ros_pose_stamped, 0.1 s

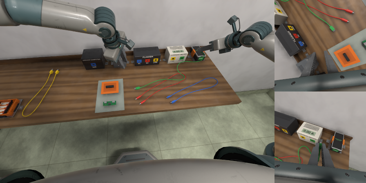R 681 -451 155, 69 17 -71, 24 -97 0, 11. L 611 17 150, 31 -16 -94, -84 41 -35, 30. Base. Camera 127 -9 567, 57 -6 -82, -10 -100 0
right_pose: {position: {x: 0.6806, y: -0.4511, z: 0.1551}, orientation: {x: -0.917, y: -0.111, z: -0.380, w: 0.047}}
right_gripper: {position: 0.0107}
left_pose: {position: {x: 0.6106, y: 0.0172, z: 0.1495}, orientation: {x: -0.520, y: 0.836, z: -0.152, w: 0.093}}
left_gripper: {position: 0.0300}
base: {forward: 0.0000, left: 0.0000, turn_left: 0.000}

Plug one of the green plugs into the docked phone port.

right_pose: {position: {x: 0.6924, y: -0.5032, z: 0.1056}, orientation: {x: -0.923, y: -0.042, z: -0.382, w: 0.020}}
right_gripper: {position: 0.0000}
left_pose: {position: {x: 0.6107, y: 0.0172, z: 0.1495}, orientation: {x: -0.520, y: 0.835, z: -0.153, w: 0.094}}
base: {forward: 0.0000, left: 0.0001, turn_left: -0.001}
